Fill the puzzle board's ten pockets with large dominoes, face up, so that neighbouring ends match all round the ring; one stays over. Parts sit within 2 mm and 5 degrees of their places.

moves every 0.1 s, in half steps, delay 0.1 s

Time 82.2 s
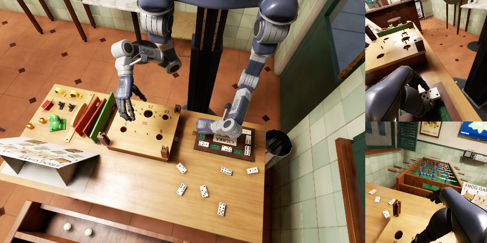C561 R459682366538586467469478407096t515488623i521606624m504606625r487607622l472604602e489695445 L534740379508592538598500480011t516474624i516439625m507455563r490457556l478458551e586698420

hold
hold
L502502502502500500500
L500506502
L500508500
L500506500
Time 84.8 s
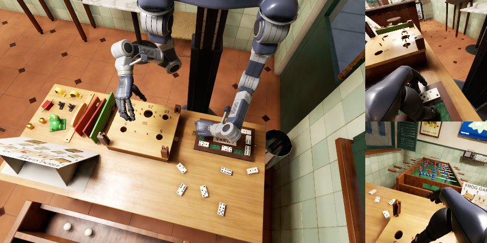C561 R459682366538586467469478407096t515488623i521606624m504606625r487607622l472604602e489695445 L534742379509590543598500480034t514489624i515423625m506456574r490459564l478460557e586698417

L495460491500494500500t501494500r500500502l500500502
L483458467500484500500t501493500e507498473
L473464445500474500500t501494500r500501501l501500501e509496457
L471476430502468500500
L467484428502466500500
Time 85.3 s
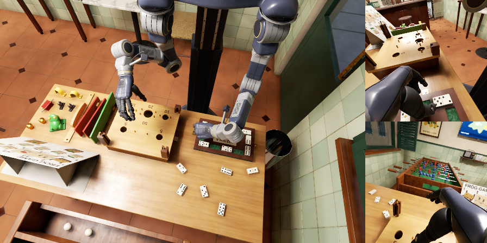C561 R459682366538586467469478407096t515488623i521606624m504606625r487607622l472604602e489695446 L528733368501589545600500498026t515482624i515425626m506457574r490459566l479461559e587697409

L465492427502464500500
L465496427500464500500
L465498427500464502500
L465500427500464502500
L465502427500464500500
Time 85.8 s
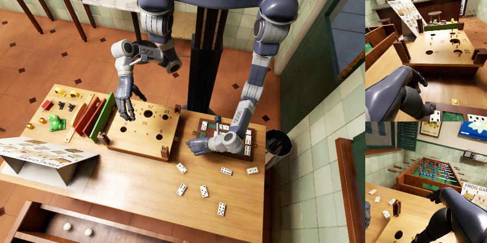C561 R459682366538586467469478407096t515488623i521606624m504606625r487607622l472604602e489695446 L518732347486589544595500531026t515482624i515425626m506457574r490460566l479461559e586695398

L467504428500464500500
L467508428498464502500
L467514430498464502500
L468524436500466500500
L473532445500470500500
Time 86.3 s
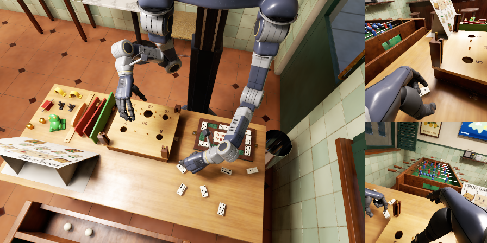C561 R459682366538586467469478407096t515488623i521606624m504606625r487607622l472604602e489695446 L509734329473588539582500558026t515482624i515425626m506457574r490460566l479461559e584692390

L484538465498482500500
L494538487498492500500
L500524498
L502508502
hold
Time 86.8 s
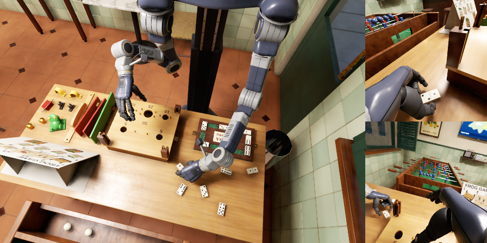C561 R459682366538586467469478407096t515488623i521606624m504606625r487607622l472604602e489695446 L506743322469588535574500567026t515482624i515425626m506457574r490460566l479461559e581691386

hold
L499510504t500497500i500505500
L497520506t500496500i500506500
L497518506500502500500i500506500
L500510502t500496500i500506500
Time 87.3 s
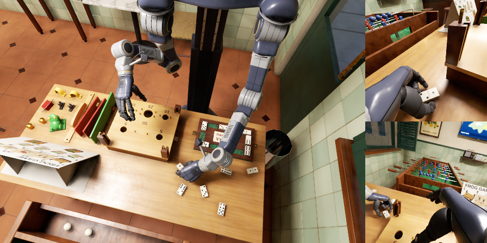C561 R459682366538586467469478407096t515488623i521606624m504606625r487607622l472604602e489695446 L505746323469588535575499566020t515479624i515430626m506457574r490460566l479461559e580691386

Lt500497500i500506500
Lt500496500i500506500
L502500502t500496500i501506500
Lt500496500i501506500
Lt499499500i500505500
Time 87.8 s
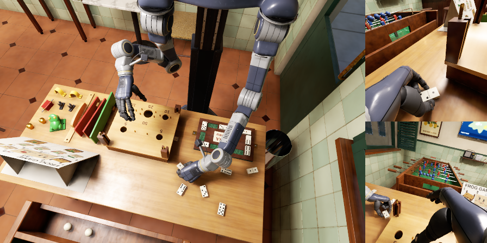C561 R459682366538586467469478407096t515488623i521606624m504606625r487607622l472604602e489695446 L505747323469588535575500566013t515474624i516437626m506457574r490460566l479461559e580691386

Lt500495499i500507498m500500499
Lt501488497i502513495m500500497r500500497l500500498
Lt502482495i503517493
Lm500500497r500500497l501500497
L502500502t501481495i502517494m500500497r500500497
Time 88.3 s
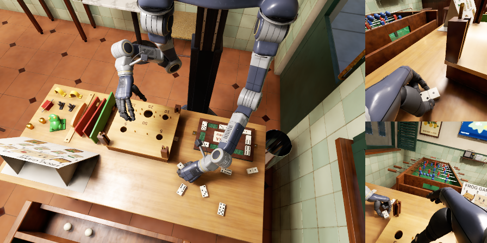C561 R459682366538586467469478407096t515488623i521606624m504606625r487607622l472604602e489695446 L505747323469588535575500566011t515474624i516439625m506456571r490460563l479461557e580691386

Lm500500497l501499498
Lm500500497r500500497l500500498
hold
Li503517494m500500497r500499497l500500498
L502490502
L502474502
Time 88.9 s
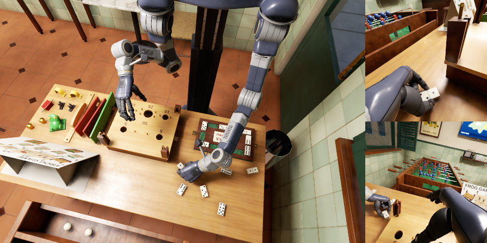C561 R459682366538586467469478407096t515488623i521606624m504606625r487607622l472604602e489695446 L505746323469588535575499566011t515473624i515439625m506456566r490459559l479460553e580691386

L511458508498494502500t502482495m500500497r500499498l500499498
L531446519498488500500
L553448535498480498500
L573462549498470498500m500499498r500499499l500499499
L584478558498464498500
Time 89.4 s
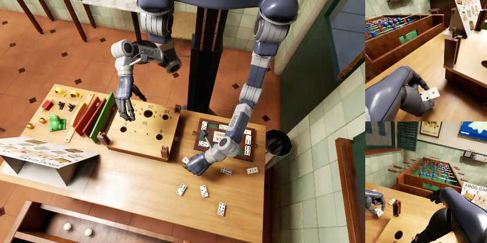C561 R459682366538586467469478407096t515488623i521606624m504606625r487607622l472604602e489695446 L513735328466589530567500575011t515473624i516439625m506456564r490458557l478459551e584695396

L587490559498464498500
L587498559499464496500
L587504559499464496500
L584510557499466496500
L579516552501468496500
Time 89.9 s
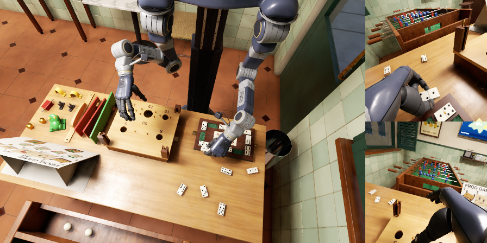C561 R459682366538586467469478407096t515488623i521606624m504606625r487607622l472604602e489695446 L539734344460591514534501594011t515473624i516439625m506455562r490458556l478458551e584695437

L560524540501474496500
L535534524500486498500
L516530511500494498500
L506516503
hold
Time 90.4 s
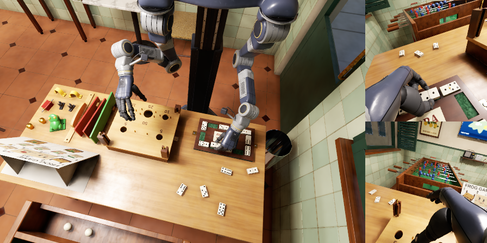C561 R459682366538586467469478407096t515488623i521606624m504606625r487607622l472604602e489695446 L548740350460591509521500598011t515473624i516439625m506455562r490458556l478458551e581692448

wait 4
L500498500
hold
hold
hold
L500502502500498498500
L500506502499496496500
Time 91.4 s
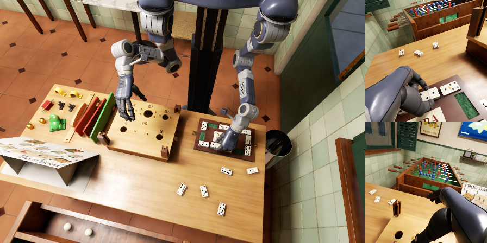C561 R459682366538586467469478407096t515488623i521606624m504606625r487607622l472604602e489695446 L548740350461591509521500598011t515473624i516439625m506455562r490458556l478458551e581692447

L500508500
L500508502500498500500t503482495
L500504502
L502504502501500504500
L502504500501500506500
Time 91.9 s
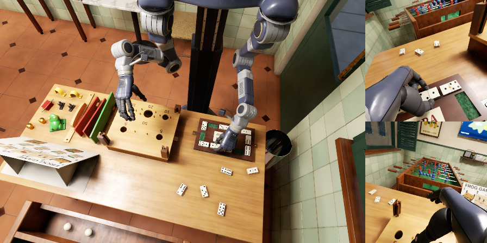C561 R459682366538586467469478407096t515488623i521606624m504606625r487607622l472604602e489695446 L547742350461592508519500598011t516473624i516439625m506455562r490458556l478458551e581692448

L502504500501500506500
hold
hold
L500500502500502500500
L500500502500504500500
